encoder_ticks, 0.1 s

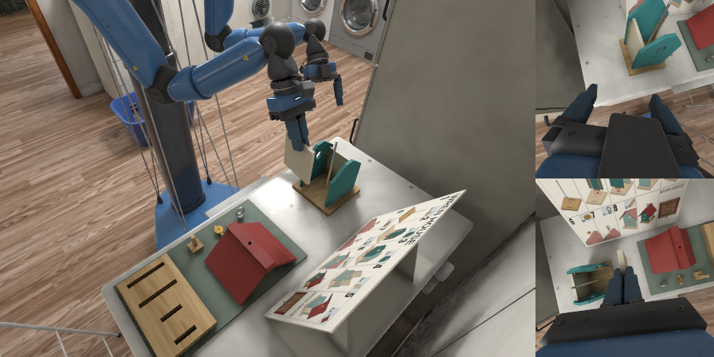R joints -30 21 103 -18 -101 -148, 570 -10 1119, 46 -8 -88, -16 -99 1, 8. L joints 31 -14 121 34 -84 -55, 431 280 1021, 57 -30 -76, -47 -88 0, 94. Torso joints 833. Base. Camera 903 -462 1605, -47 49 -74, 71 71 2
1707,2284,3221,1846,898,363,8,2396,1883,3426,2430,1093,1421,94,833,0,0,2048

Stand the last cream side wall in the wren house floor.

1662,2326,3152,1857,927,364,0,2396,1883,3426,2431,1093,1420,94,833,0,0,2048
